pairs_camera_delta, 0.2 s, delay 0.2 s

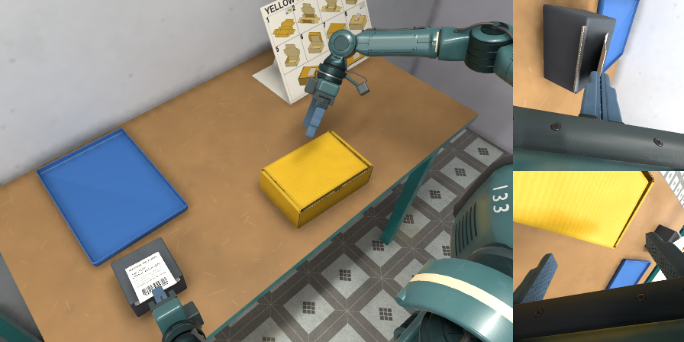R 131 -110 1015, -34 89 31, -6 31 -95, 110. L -186 238 784, -48 -31 82, -24 -85 -47, 0. Base. Camera 879, -1 -63 -78

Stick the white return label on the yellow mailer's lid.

R: position x=+0 y=+0 z=+0 | L: position x=-2 y=-34 z=-37 rotation rx=+0.2 ry=-0.1 rz=+0.3 | base forward=+0 left=+0 turn_left=+0.0
